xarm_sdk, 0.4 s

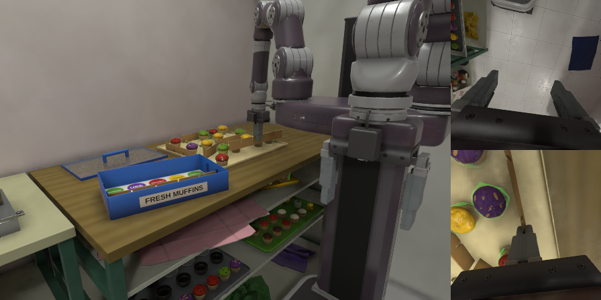R -104 -441 64, 0 0 -100, 11 99 0, 2. L 465 174 173, 0 0 -100, 0 100 0, 94. Base. Camera 849 275 358, -69 -66 -28, -69 72 -2
right.set_servo_cartesian([-104.1, -440.8, 64.0, 179.8, 0.2, 173.9])
right.set_gripper_position(20)
left.set_servo_cartesian([465.3, 174.3, 172.9, 179.9, 0.0, -180.0])
left.set_gripper_position(850)
base.move(0.0, 0.0, 0.0)

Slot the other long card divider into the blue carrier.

right.set_servo_cartesian([-47.7, -439.9, 116.4, 179.8, 0.2, 173.9])
right.set_gripper_position(0)
left.set_servo_cartesian([465.2, 174.8, 172.9, 179.9, -0.1, -180.0])
base.move(0.0, 0.1, 0.0)
